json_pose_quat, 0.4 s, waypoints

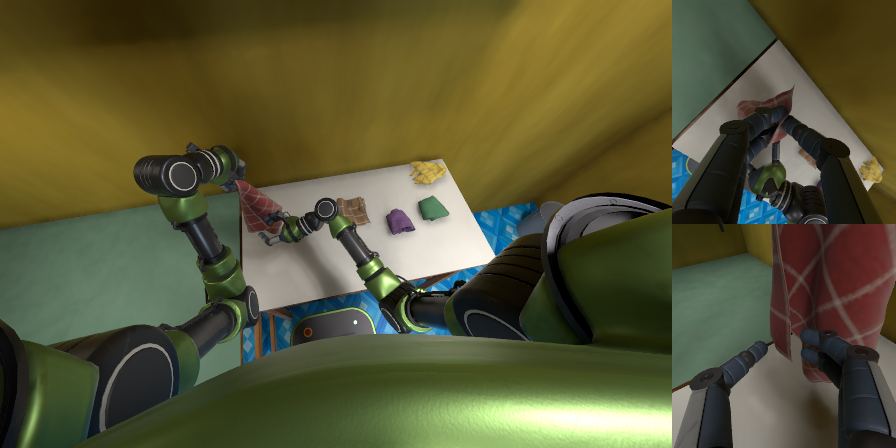R 471 159 163, 41 81 -40, 89 -45 0, 36, tips 0 -27 145, 12 26 146, -12 26 146. L 540 184 347, 40 1 -92, 62 -74 26, 0, tips 0 5 147, 12 -5 148, -12 -5 147. Base. Head -11 63. Camera 95 -11 853, 44 -9 -89, -19 -98 0
{"right": {"position": [0.471, 0.159, 0.163], "rotation": [0.284, -0.713, -0.440, -0.466], "gripper": 0.036, "thumb": [0.000, -0.027, 0.145], "index": [0.012, 0.026, 0.146], "middle": [-0.012, 0.026, 0.146]}, "left": {"position": [0.540, 0.184, 0.347], "rotation": [0.069, 0.914, 0.352, 0.191], "gripper": 0.000, "thumb": [0.000, 0.005, 0.147], "index": [0.012, -0.005, 0.148], "middle": [-0.012, -0.005, 0.147]}, "base": [0.000, 0.000, 0.000], "head": [-0.192, 1.098]}

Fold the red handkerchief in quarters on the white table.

{"right": {"gripper": 0.023, "thumb": [0.000, -0.019, 0.145], "index": [0.012, 0.019, 0.147], "middle": [-0.012, 0.019, 0.146]}, "left": {"position": [0.540, 0.183, 0.347], "thumb": [0.000, -0.009, 0.140], "index": [0.012, 0.008, 0.143], "middle": [-0.012, 0.004, 0.143]}, "base": [0.000, -0.001, 0.000], "head": [-0.209, 1.094]}
